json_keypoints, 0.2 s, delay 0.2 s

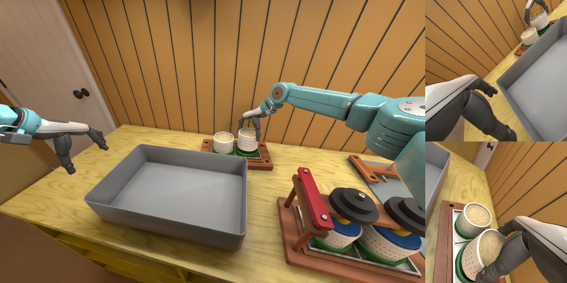R 694 -246 133, -6 0 -100, 87 49 -5, 89, tips 15 -5 125, 21 102 125, 4 97 126. L 540 297 203, 0 0 -100, -93 37 0, 86, tips 15 4 124, 21 -96 127, 5 -98 125. Base. Head -8 36. Camera 189 -12 477, 80 -11 -59, -14 -99 0
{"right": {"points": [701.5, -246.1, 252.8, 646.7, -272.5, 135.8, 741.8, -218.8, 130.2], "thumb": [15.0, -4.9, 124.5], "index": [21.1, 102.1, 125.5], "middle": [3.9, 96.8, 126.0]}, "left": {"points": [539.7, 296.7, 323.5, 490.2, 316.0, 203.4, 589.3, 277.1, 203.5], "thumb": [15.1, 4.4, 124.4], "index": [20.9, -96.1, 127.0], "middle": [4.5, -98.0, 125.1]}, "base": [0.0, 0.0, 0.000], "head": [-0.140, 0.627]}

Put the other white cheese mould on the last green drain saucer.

{"right": {"points": [701.7, -246.1, 244.5, 653.4, -268.9, 127.1, 735.5, -222.5, 122.3], "thumb": [15.6, 18.2, 126.6], "index": [20.2, 88.5, 128.8], "middle": [4.3, 86.7, 125.3]}, "left": {"points": [539.3, 296.8, 323.7, 489.8, 316.1, 203.6, 589.1, 277.1, 203.7], "thumb": [15.1, 3.9, 124.1], "index": [21.5, -100.0, 125.2], "middle": [4.6, -98.0, 125.1]}, "base": [-0.1, -0.2, 0.000]}
